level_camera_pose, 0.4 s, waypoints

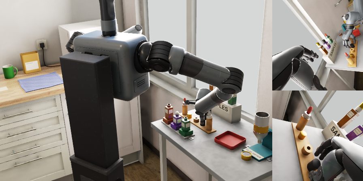R 318 856 1601, 1 100 3, 30 -4 95, 42, tips 17 17 123, 26 76 125, 6 76 125, -13 40 67. L 101 612 1926, 26 96 -9, -91 27 31, 96, tips 17 13 122, 29 -106 123, 6 -107 125, -18 -107 121. Camera 898, -2 38 92, 100 6 0
R579714650501600503530496595042t500500500i500500500m500500500r500500500 L525653731526596491409527531096t500500500i500500500m500500500r500500500

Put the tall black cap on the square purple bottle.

R579715650501600504530496595029t500505500i500492500m500492500
